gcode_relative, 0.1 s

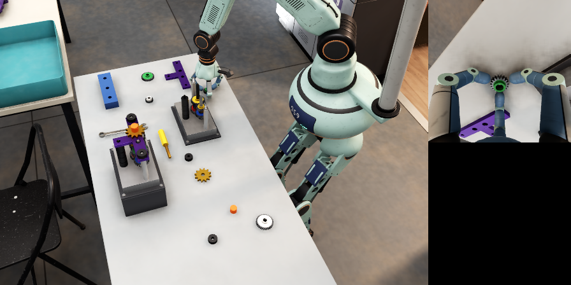R 287 -290 0, 0 0 -100, 99 15 0, 37, tips 0 -26 133, 23 14 133, -23 13 133. Base. Camera 899 843 1147, -33 -58 -75, -87 49 1

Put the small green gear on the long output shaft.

G91 G1 X0.0 Y0.0 Z0.0 A0.0 B0.0 C0.0 S32.2
M100 (thumb) 0.0 3.9 0.0
M100 (index) -2.8 -1.5 -0.5
M100 (middle) 2.5 -1.7 -0.5
